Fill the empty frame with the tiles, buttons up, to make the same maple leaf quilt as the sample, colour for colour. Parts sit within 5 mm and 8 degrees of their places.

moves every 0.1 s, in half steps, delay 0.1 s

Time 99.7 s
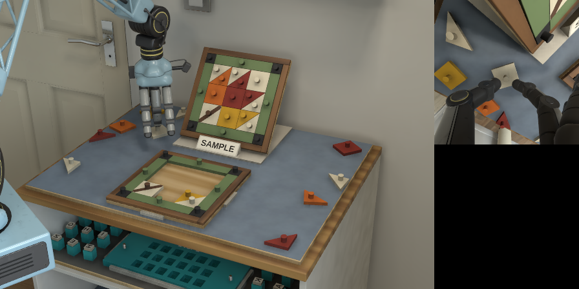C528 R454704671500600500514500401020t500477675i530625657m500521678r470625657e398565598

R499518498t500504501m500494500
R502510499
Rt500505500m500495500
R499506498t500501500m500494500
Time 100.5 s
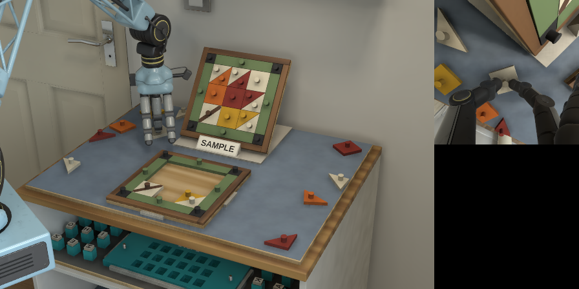C528 R454707671500600500514500401011t500480676i530625657m500514678r470625657e398566598

R498464496500498500500t500506498i500493506m500495498r500493506
R498454490t500505499i500492506r500494505
R498456472500494500500i500493505r500494505
R502460451498490501500i500494504r500495504
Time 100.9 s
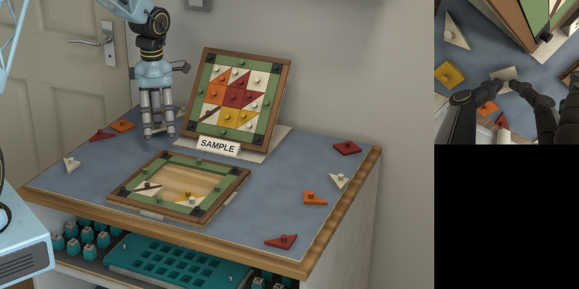C528 R453701670500600500514500401009t500481676i530617663m500514678r470618662e397562595

R515472423498484501500i500494504r500497502
R527488402500480500500r500499500
R539500388500476500500
R545500382498476501500i500498501r500497502
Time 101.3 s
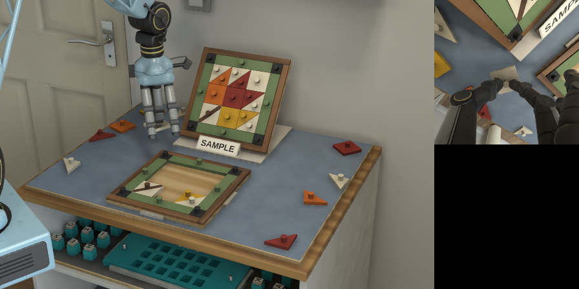C528 R457695653500600501527501404009t500481676i530609668m500514678r470613666e400551583

R554500383498474501500r500494504
R557500384497474499500
R562500386499476498500
R563500388500476500500
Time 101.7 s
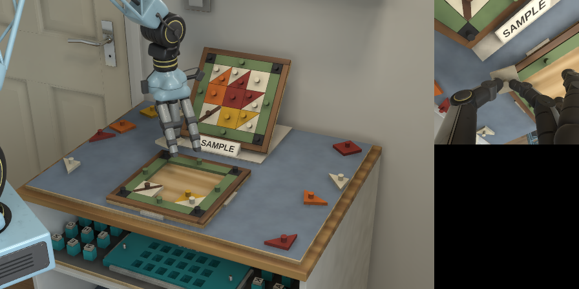C528 R467695629500600500544500410009t500481676i530608669m500514678r470609669e408544571

R568502389498474501500
R571504397497476499500
R569506415497478499500
R563506436498482501500
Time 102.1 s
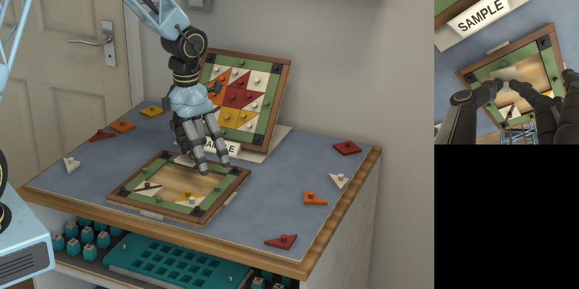C528 R480696610500600500558500418009t500481676i530608669m500514678r470608669e416542563

R551506468500486500500
R534504493499492498500
R515502504499496498500
hold
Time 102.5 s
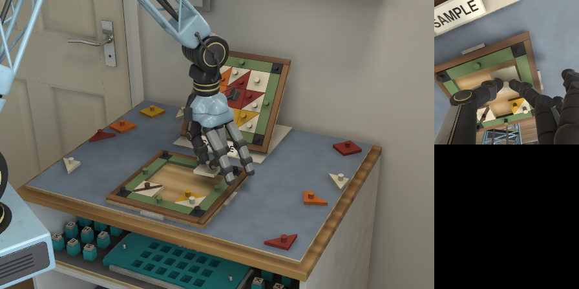C528 R490697602500600500566500425009t500481676i530608669m500514678r470608669e423543560

hold
R500500500
R499502503
R499514503500502500500
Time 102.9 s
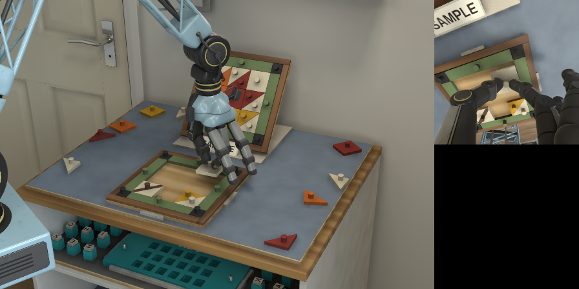C528 R491697602500600500566500425009t500481676i530608669m500514678r470608670e423543561

R497526503
R496530502
R501524502
R507516501
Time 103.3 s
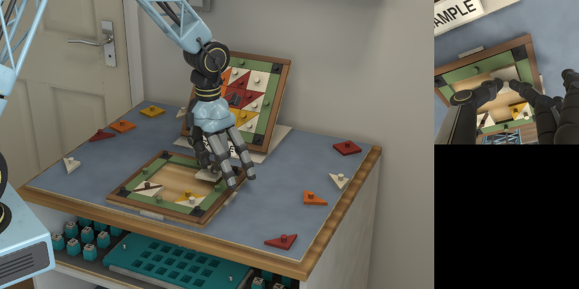C528 R490702603500600500566500425009t500481676i530608669m500514678r470608670e425545564

R512510503
R511506504
R503504501
hold
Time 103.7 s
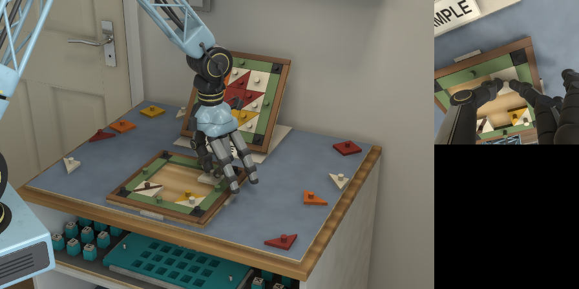C528 R492704603500600500566500425009t500482676i530608669m500514678r470608670e427547565

R500502500t500503499
Ri500501499r500501499
Ri500502499r500502499
Ri500501499m500496498r500501499
Rt500501500i500500501m500499500
R500502500t500499500m500501500r500498501
Ri500499501r500499501
